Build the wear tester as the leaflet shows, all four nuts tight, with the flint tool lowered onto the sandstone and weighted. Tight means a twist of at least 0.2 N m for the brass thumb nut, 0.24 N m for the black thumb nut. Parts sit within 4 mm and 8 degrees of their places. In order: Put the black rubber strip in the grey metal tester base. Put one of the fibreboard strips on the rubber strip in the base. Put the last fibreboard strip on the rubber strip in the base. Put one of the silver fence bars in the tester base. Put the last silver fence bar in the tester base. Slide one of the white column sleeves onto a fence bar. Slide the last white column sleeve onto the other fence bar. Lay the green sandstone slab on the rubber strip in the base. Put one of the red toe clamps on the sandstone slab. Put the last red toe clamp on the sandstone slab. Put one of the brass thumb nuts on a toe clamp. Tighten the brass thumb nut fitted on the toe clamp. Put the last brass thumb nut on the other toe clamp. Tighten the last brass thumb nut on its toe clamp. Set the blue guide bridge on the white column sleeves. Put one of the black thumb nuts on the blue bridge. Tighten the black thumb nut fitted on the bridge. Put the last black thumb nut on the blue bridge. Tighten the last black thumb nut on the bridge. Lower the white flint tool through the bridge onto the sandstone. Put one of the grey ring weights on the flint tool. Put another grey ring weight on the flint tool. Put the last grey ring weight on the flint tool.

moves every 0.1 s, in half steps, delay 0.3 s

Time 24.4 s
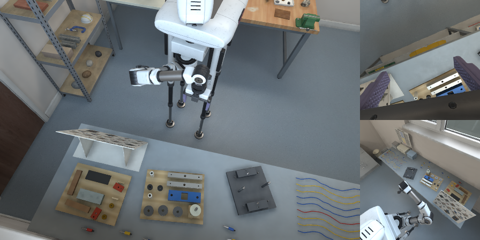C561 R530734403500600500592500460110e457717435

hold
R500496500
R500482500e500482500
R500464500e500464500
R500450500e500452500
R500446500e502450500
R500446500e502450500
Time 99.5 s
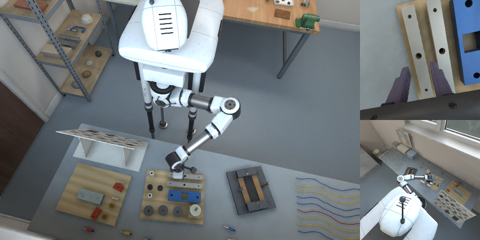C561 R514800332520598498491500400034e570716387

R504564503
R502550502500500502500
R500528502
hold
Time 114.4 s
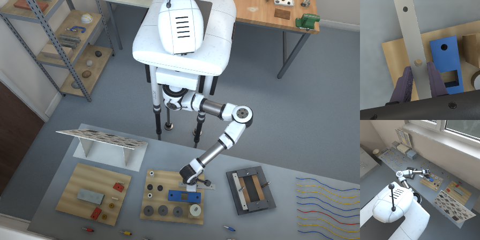C561 R530800316520598498491500400026e583717376

hold
hold
R502474500
R506444501500502500500
R520412501500508500500
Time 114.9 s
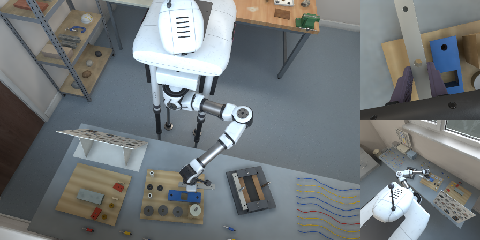C561 R530800316520598498491500400026e583717376

R538398502502514500500
R569404501502526502500
R597424504501536504500
R617454505501542504500e533514595
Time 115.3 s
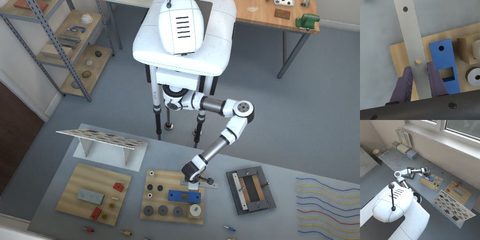C561 R533787316519598498487500401026e583712380

R625478505502546502500
R629496505500550502500
R631502506500550502500
R631504506500550500500
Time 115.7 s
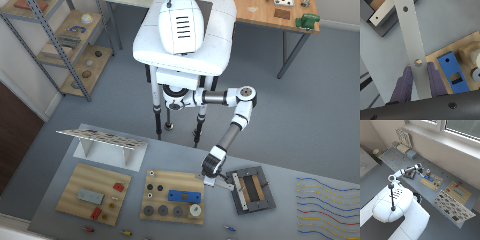C561 R553774317515599494462500407026e588708397

R629504505498550500500
R629504505498550500500
R631502506496548497500
R629502505496548497500
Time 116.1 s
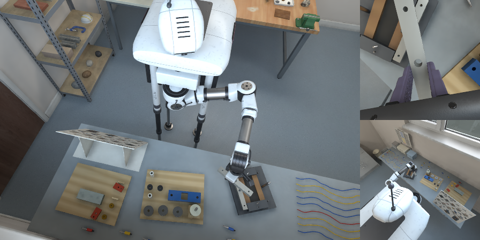C561 R580774317511599489432499427026e592715412

R627504505496548497500
R617504503496546497500
R601506503495540495500
R577504503497530495500
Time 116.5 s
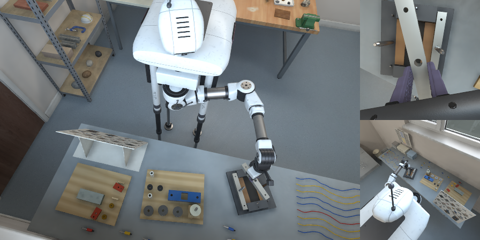C561 R608775319506598484411498455026e594722418

R553506501496522497500
R527510498
R509516497
hold
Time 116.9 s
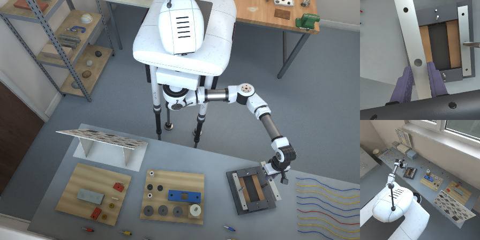C561 R627777320503598480402499479026e594727417

R498502500
hold
hold
R500500500498502500500
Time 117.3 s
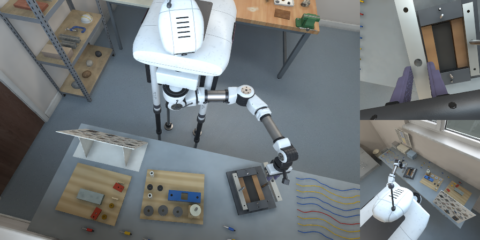C561 R629780319503598479402499482026e595729416

hold
R500504502496502499500
R498506500
R500508500
R500508500
R500510502
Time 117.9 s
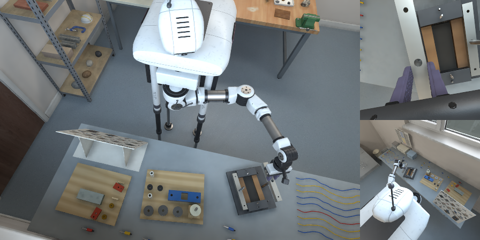C561 R629780319503597478401499483026e595730417

R500510502
R500510500
R500510500
R500510500
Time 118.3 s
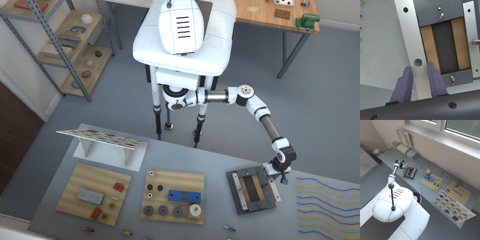C561 R629783319503597477401499483026e595731417

R500510500
R500508500
R500508500
R500506500
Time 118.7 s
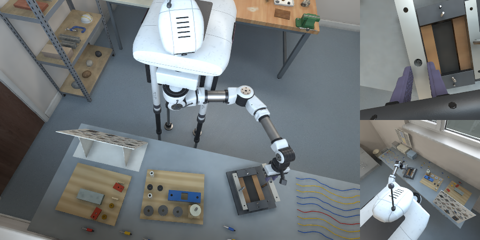C561 R629785319503597477401499483026e595733418

hold
hold
hold
R500514502
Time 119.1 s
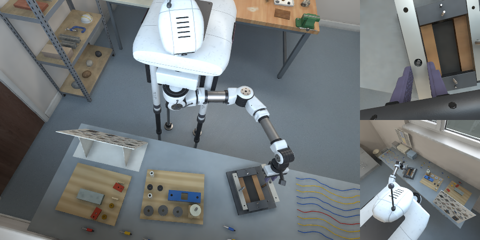C561 R629787319503597477401499483026e595734418

R500532502
R500546500500498500500
R498546500
R498546500
R500544502500500498500
